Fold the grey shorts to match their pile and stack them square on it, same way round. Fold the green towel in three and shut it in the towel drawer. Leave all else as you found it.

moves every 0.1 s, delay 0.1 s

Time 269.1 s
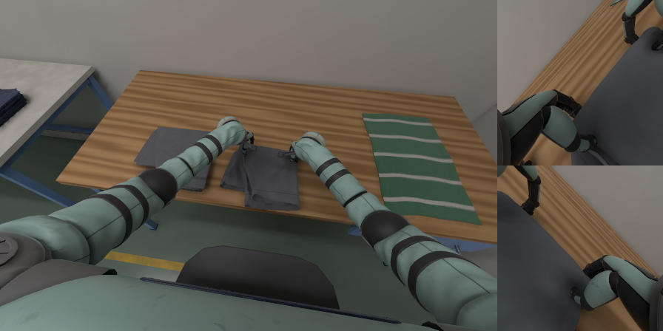C557 R545664363492599493515508599005t515535600i518551603m503554602e573606275 L502663375503599490464491407034t512486604i518439605m503439605e450601300 E508555

R500500497t501514494i499487496m500495499 L498502496t501496501i500506500m500505500
R500500496t501516493i499486495m501494499 L498502496501500500500t501494501i500506500m500505500
R500500496i499485495m501494499 L498503496i499507500m500505500
R500500496501500499500t501518492i499483494m501493498 L497503495t501492500i499508500m500506500
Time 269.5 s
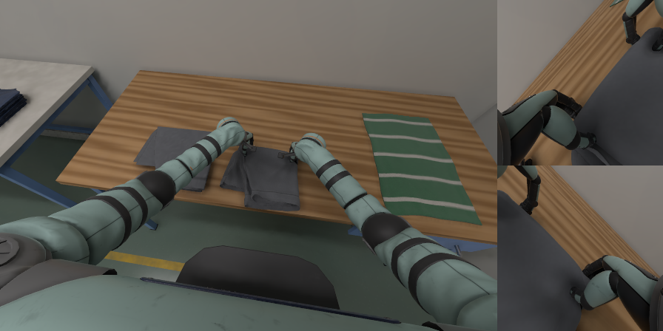C557 R545663362491599494515508599004t515535601i517551604m504552603e573607274 L501663374503599490464492407029t512483605i518441606m503442606e448602299 E508555

R500501496t502520490i500482493m500492497 L497503495t501495499i499503499m500506499
R500501496i500481493 L497504495t501485497i500512497m500506498
R500501496t502521489i499481492m500492497 L497504495t502473491i499520493m501510496
R500501496t500522489m500491497 Lt504465486i499525490m501513495
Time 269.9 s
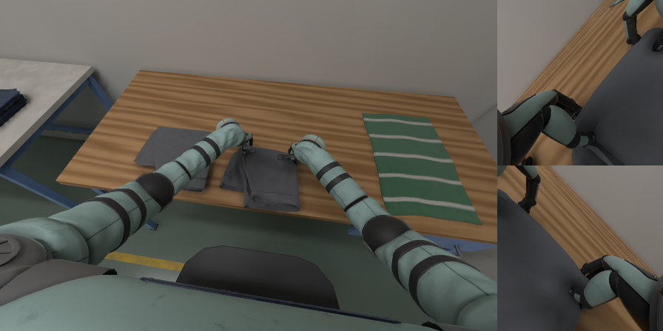C557 R545663361492600495515506599003t516534602i522549604m504551603e574608273 L501663373503599490464492407024t513481605i518444606m503445606e447603298 E508555

R500501496i493483493 L497504496501500500500
R500501496t500523488i494482492 L497504495
Rm501491497 Lt503474488
Rt500524488 Lt503474488i500518492m500508497
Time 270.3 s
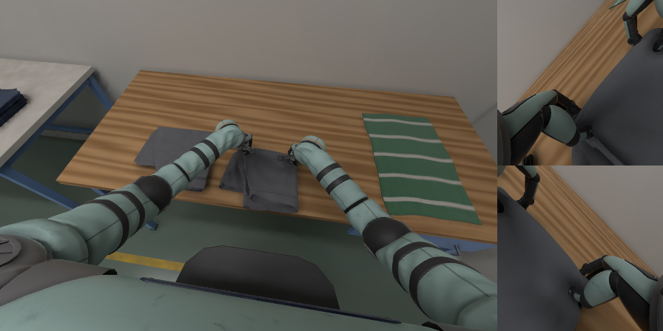C557 R545663360492600495515506599003t517534602i523548605m503551604e574608272 L501663372504600492464494407008t513472603i517451604m504451603e446604297 E508555

Rm500490496 Lt503474488i500519492
Lt503473488
Rt499525487 Lt503473487i499520491m500509497
Ri492483492
Rm501490496 Lt503473487
Rt500525487i493482492 Li498520491m501510496
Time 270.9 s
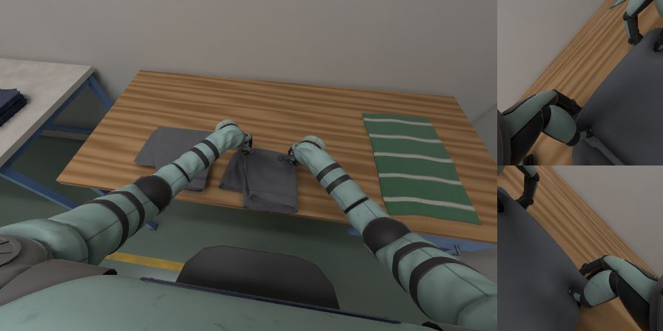C557 R545663360492600495515507599003t517534602i523548605m503550604e574608272 L501663372504600492464494407007t514471603i519451605m503451604e446604297 E508555

Ri497479490
R501500499 L499504498
R501495498500500500500t501525487 L499499497t503472487
R501490498 L498493497500500500500i499521490
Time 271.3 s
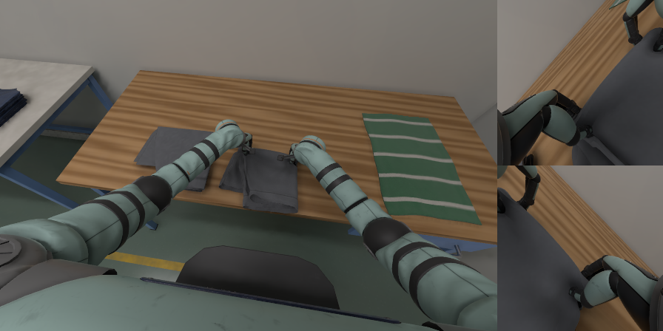C557 R544663360492600495515507599002t515534602i518549605m504549605e574608272 L501662372504600492464494407007t514471603i517452605m504451604e446604297 E508555

R501487498501500500500 L498489497
R501485497 L498486497501499500500m500510495
R501483497 L498484497t503472486
R501483497501500499500 L499483497501500500500i498521490
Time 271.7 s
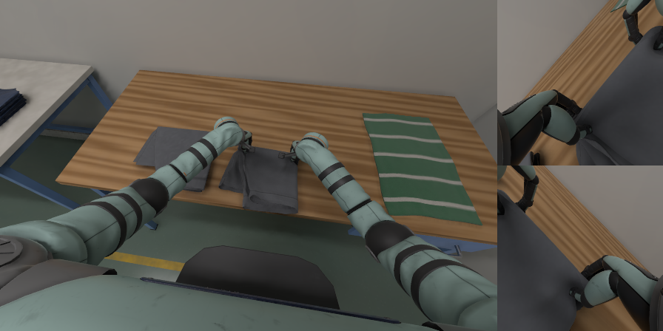C557 R544658359492600495515506599002t515534603i517549605m504549605e575609270 L500658371504600492464494407006t514470603i518452605m505451604e444605295 E508555

R501483497502500499500 L499483497502500499500
R500482496502500500500 L498483496502500499500
R500482495503500500500e506500498 L498482496502500499500m499511496
R500482495503501499500 L498481495503500499500
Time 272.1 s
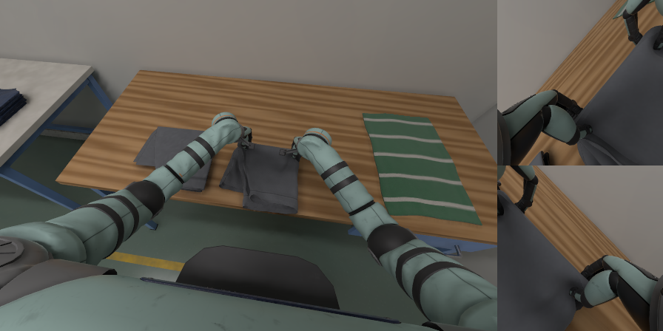C557 R544652358493600498515503599002t515534603i517549605m504549605e576610269 L500652370505600494464497407006t514471603i519453605m505451604e441606294 E508555

R500481494502501499500 L498481494t503471486m500511495
R500480493502500500500 L497481493502500500500i497521490m501511495
R500480493503500500500 L497480493503500499500
R500480493503500500500 L497479493503499499500e491501498
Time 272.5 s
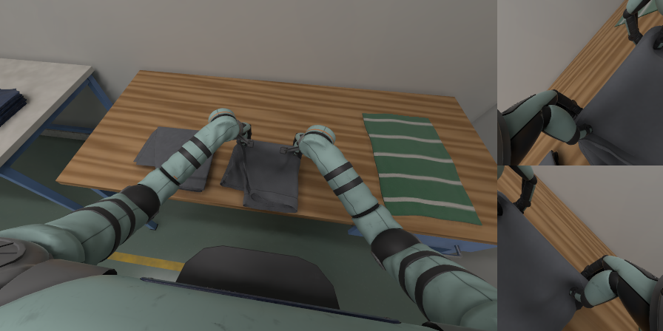C557 R544643356493600502515499599002t514534603i517549605m504549605e578611267 L500643368507600499464501407006t514471604i519452605m504452605e439607292 E508555

R500479492503500499500 L497479492503499499500t503470485i497522489
R501480492502501499500 L497480492502500499500
R501487495501501500500 L497487495
Lm500512494
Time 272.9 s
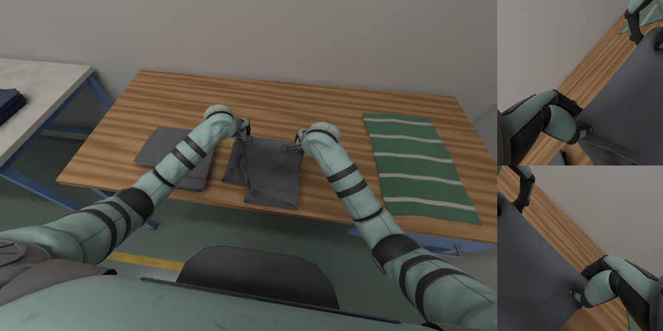C557 R544635353494600506516495599002t515534603i517549605m504549605e578612265 L499636365509600502465505407006t514470604i519452606m504452605e436608291 E508555

R501498499
hold
hold
R501491496502499499500 L498490495502499500500
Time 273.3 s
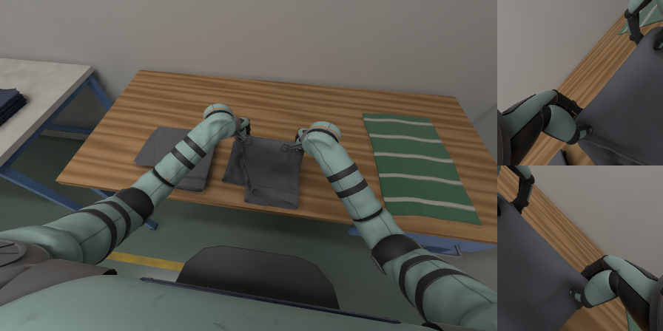C557 R543635353494600506516495599002t515534603i517549605m504549605e578612265 L499635365509600502464505407006t514471604i518452606m502452605e435608291 E508555

R501484493503499499500 L497483491503498500500
R501481491503499500500 L497481490503498499500
R500481492503499500500m500490495 L497481490503499499500
R500481492503499499500 L497481490503498500500
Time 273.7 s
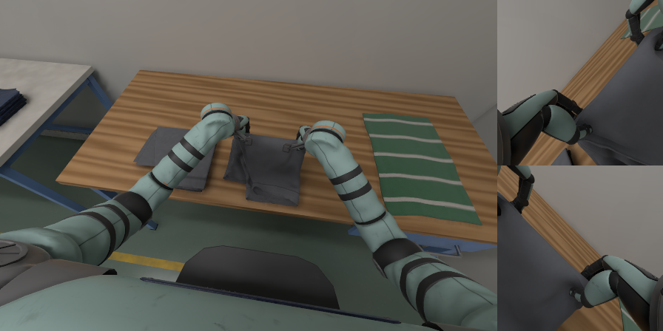C557 R543628351494599510514491599002t515534603i517549605m504549605e578613263 L499629362510599506466509406006t514471604i518452606m502452605e435609289 E508555

R501481492503499499500e504500499 L497481491503498499500
R501480492503499500500e504499499 L497480491503498499500
R500479492503499500500i499478490e501500499 L497479490503498499500
R500479491504499499500e500500499 L497479489503498499500
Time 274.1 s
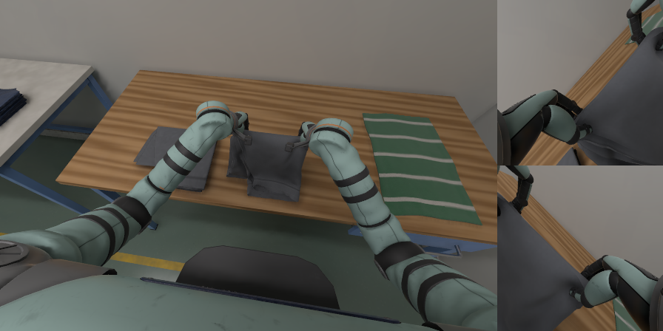C557 R543621348494599515512486598002t514534603i517549605m503549605e579613262 L498621358511599511469514406006t514471604i518452606m502452605e434611287 E508555

R500479491504499499500e500501500 L497479488503498500500
R500479491503499500500t502526486e499500501 L497478489504498500500
R500479491503499500500 L497478489504498499500
R499477491503499499500 L497478489503498499500
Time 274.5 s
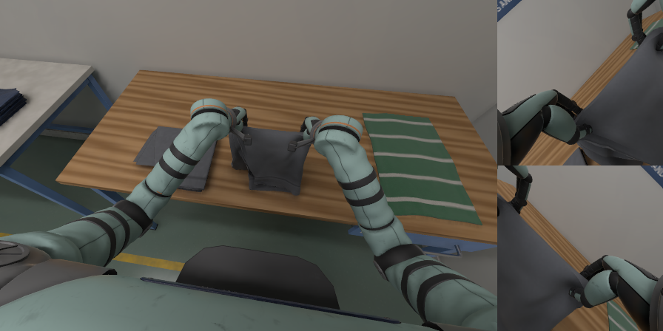C557 R543613345495598519511482598002t515534603i518549606m503549605e579613262 L497613354512598516471518406006t514470604i518452606m502452605e435611286 E508555

R499477490503499499500 L497478488503498499500
R500477490504499500500 L497477488503498499500
R500477490504498500500 L497477487503498500500
R499477489503498500500e499498504 L497476487504498500500
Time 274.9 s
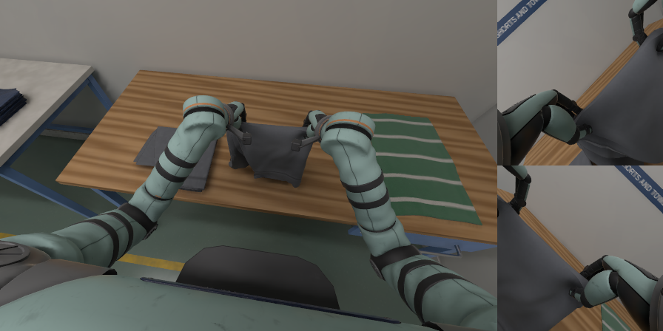C557 R542603341495597525509476597002t515534603i518549606m503549605e577613262 L497603349513597521475524406005t514470604i518452606m502452605e437612285 E508555

R500478490503499499500e503495507 L497477489503498499500
R500485494e504496505 L497485493502498499500
R500493498501500500500e502498503 L498494497
hold
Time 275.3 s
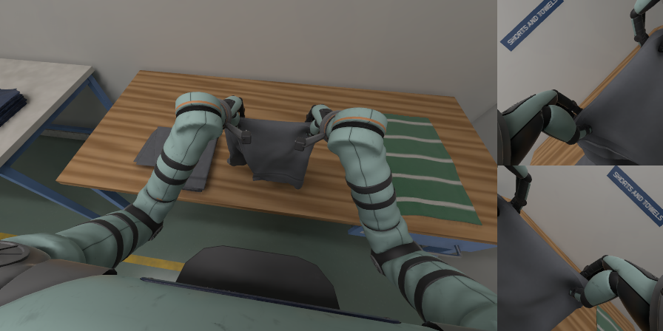C557 R541596338495596528507472596002t515534603i518549606m503549605e578612265 L496596346514596525477528407005t513470604i518452606m502452605e440613285 E508555

hold
hold
R501498498
hold
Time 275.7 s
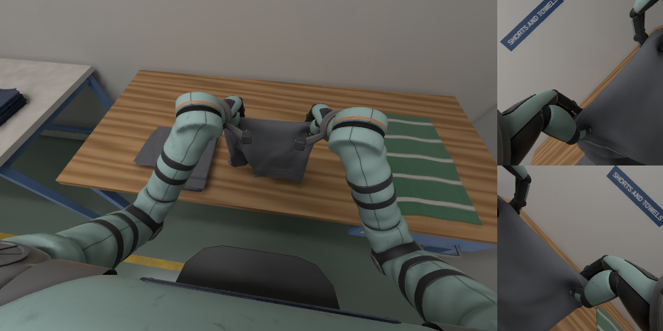C557 R541596338495596528507472596002t515534603i518549606m503549605e578612264 L496596346514596525477528407005t513470604i518452606m502452605e441613285 E508555

hold
hold
hold
hold
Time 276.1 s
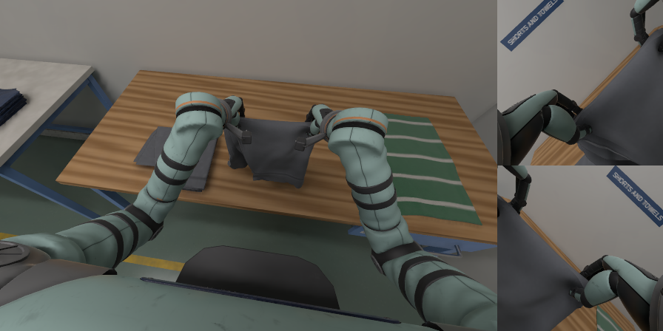C557 R541596338495596528507472596002t515534603i518549606m503549605e578612264 L496596346514596525477528407005t513470604i518452606m502452605e441613285 E508555

hold
hold
hold
hold
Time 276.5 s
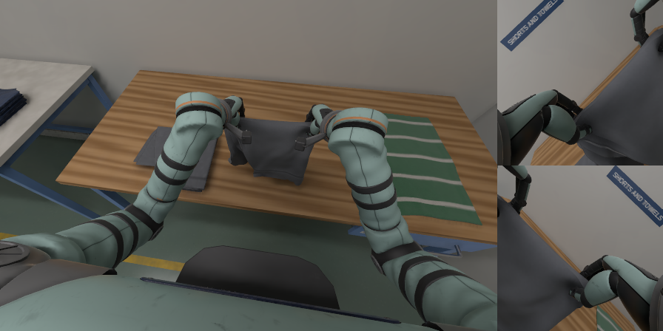C557 R541596338495596528507472596002t515534603i518549606m503549605e578612264 L496596346514596525477528407005t513470604i518452606m502452605e441613285 E508555

hold
hold
hold
hold
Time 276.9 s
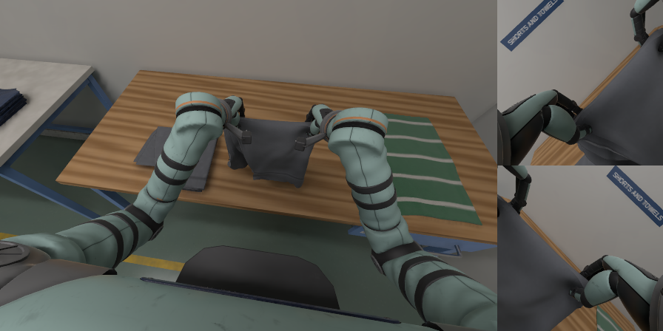C557 R541596338495596528507472596002t515534603i518549606m503549605e578612264 L496596346514596525477528407005t513470604i518452606m502452605e441613285 E508555

hold
hold
hold
hold
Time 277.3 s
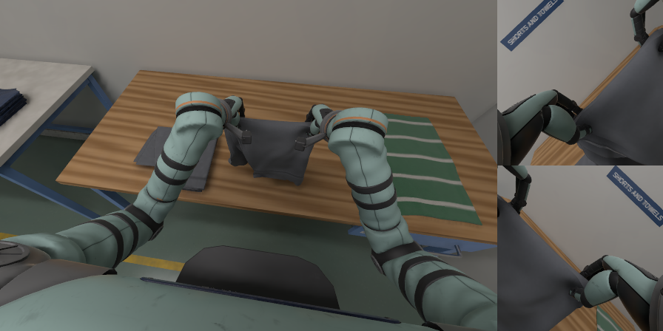C557 R541596338495596528507472596002t515534603i518549606m503549605e578612264 L496596346514596525477528407005t513470604i518452606m502452605e441613285 E508555

hold
hold
hold
hold
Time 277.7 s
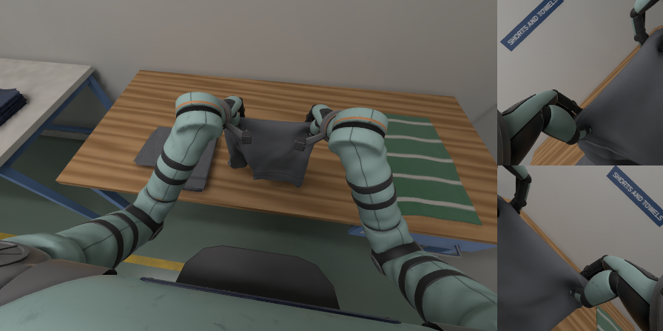C557 R541596338495596528507472596002t515534603i518549606m503549605e578612264 L496596346514596525477528407005t513470604i518452606m502452605e441613285 E508555

hold
hold
hold
hold
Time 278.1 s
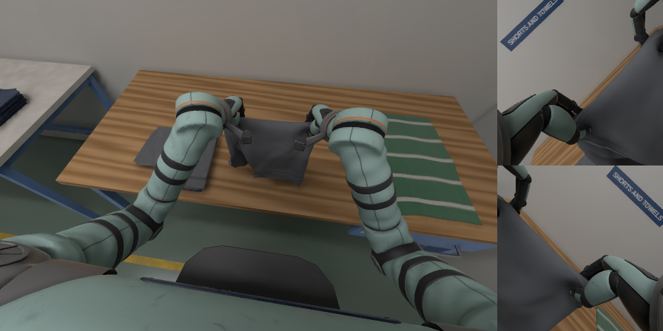C557 R541596338495596528507472596002t515534603i518549606m503549605e578612264 L496596346514596525477528407005t513470604i518452606m502452605e441613285 E508555

hold
hold
hold
hold
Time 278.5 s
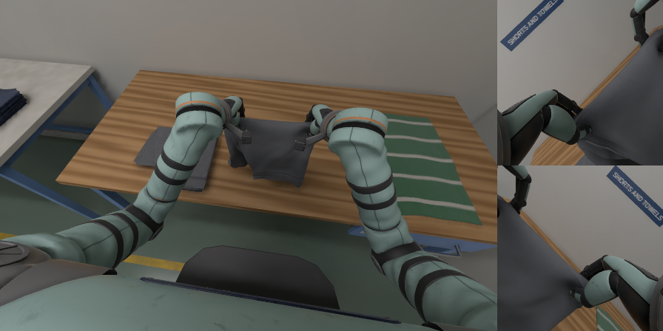C557 R541596338495596528507472596002t515534603i518549606m503549605e578612264 L496596346514596525477528407005t513470604i518452606m502452605e441613285 E508555

hold
hold
hold
B500502500
